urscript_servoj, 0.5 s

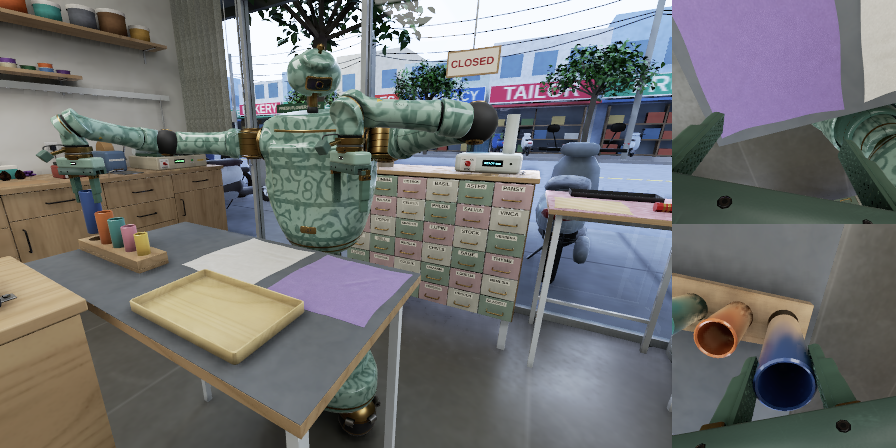R joints 99 75 -78 75 131 -127 31, 469 -573 162, -1 -2 -100, 23 -97 2, 46. L joints 116 57 -90 131 143 -114 72, 374 214 183, 0 -1 -100, -64 -77 1, 110. Torso joints 282. Base. Camera 1085 437 346, -90 -33 -28, -34 94 -1
servoj([1.7354, 1.3128, -1.3617, 1.3093, 2.2833, -2.2226, 0.5423]) # right
rq_move(148) # right
servoj([2.0180, 0.9864, -1.5775, 2.2790, 2.4963, -1.9969, 1.2636]) # left
rq_move(0) # left
set_torso([0.282])
set_base([0.000, 0.000, 0.0000])

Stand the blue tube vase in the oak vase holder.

servoj([1.6608, 1.3202, -1.3608, 1.3231, 2.2168, -2.1078, 0.4813]) # right
rq_move(170) # right
set_base([0.000, 0.000, 0.0003])
